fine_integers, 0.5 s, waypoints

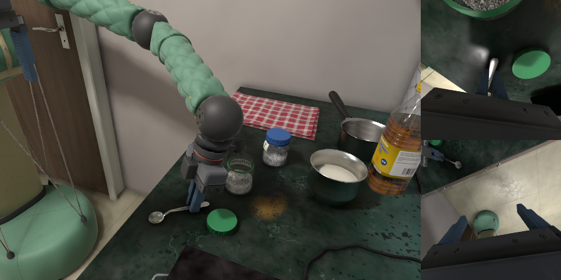R 769 -279 314, 0 0 -100, 0 -100 0, 110. L 977 -76 17, -16 -20 -97, 79 -62 0, 10. Camera 1224 -464 480, -40 74 -54, 87 49 3
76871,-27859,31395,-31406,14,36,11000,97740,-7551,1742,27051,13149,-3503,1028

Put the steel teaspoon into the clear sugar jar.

76833,-27858,31427,-31415,12,19,11000,100072,-4377,13998,28875,14036,2742,39
